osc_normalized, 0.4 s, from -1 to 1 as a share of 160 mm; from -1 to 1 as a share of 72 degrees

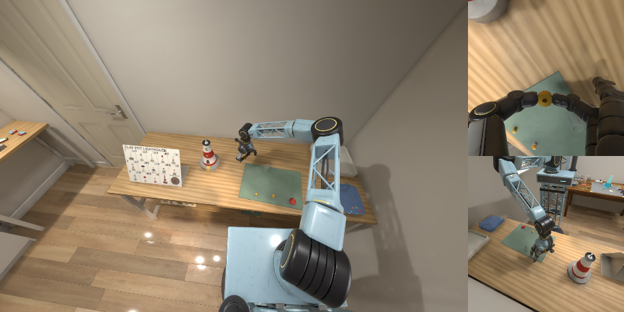R 770 148 126, -1 0 -100, 71 -70 0, 21, tips 0 -25 157, 30 95 176, 0 19 160, -30 94 176. Camera 16 206 1086, 63 2 -78, 3 -100 0

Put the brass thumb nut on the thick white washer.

[0.047, 0.559, 0.393, 0.000, 0.000, 0.000, 0.92, 0.000, 0.000, 0.000, 0.000, 0.000, 0.000, 0.000, 0.000, 0.000, 0.000, 0.000, 0.000]
